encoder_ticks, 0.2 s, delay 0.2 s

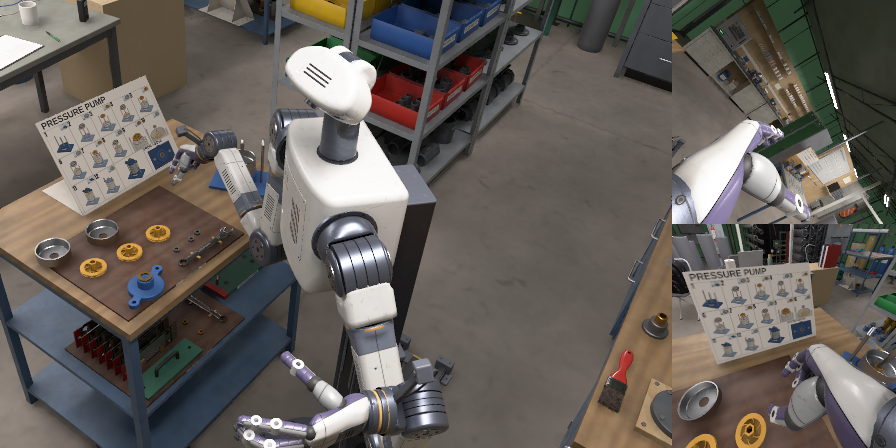R joints 5 -3 70 120 9 -76 33, 313 -597 182, 55 5 -83, -1 -100 -7, 29, tips 15 17 124, 15 77 125, 6 44 75, -10 40 66, -21 39 60. L joints -9 29 88 133 98 -75 77, 292 477 592, 74 -65 16, -66 -75 3, 96, tips 15 12 123, 21 -106 124, 4 -106 125, -13 -107 122, -28 -104 102. Torso joints 902. Base. Camera 437 986 1324, -29 -72 -63, -95 29 11
2100,2017,2839,3417,2148,1178,2419,29,15,17,124,15,77,125,6,44,75,-10,40,66,-21,39,60,1944,2372,3053,3565,3159,1189,2925,96,15,12,123,21,-106,124,4,-106,125,-13,-107,122,-28,-104,102,902,0,0,2048

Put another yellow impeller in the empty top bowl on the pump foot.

2013,1943,2637,3366,1956,1373,2675,30,15,16,124,15,78,126,6,43,75,-10,40,66,-21,39,60,1944,2374,3053,3565,3159,1190,2927,96,15,12,123,21,-106,124,4,-106,125,-13,-107,122,-28,-104,102,902,0,0,2048
